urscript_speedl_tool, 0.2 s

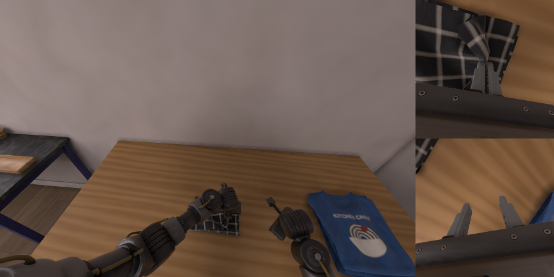R 294 718 274, 11 93 36, 70 -33 63, 50. L 103 803 354, 10 98 17, 99 -9 -9, 3. Base. Head 7 41. Camera 1649, 0 66 75, 100 0 0

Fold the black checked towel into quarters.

speedl(in_tool([0.000, 0.000, 0.000, 0.00, 0.00, 0.00]), a=5) # right
rq_move(139) # right
speedl(in_tool([-0.012, 0.044, 0.049, 0.00, -0.03, 0.00]), a=5) # left
rq_move(255) # left
set_base([0.000, 0.000, 0.00])
set_head([0.00, 0.00])
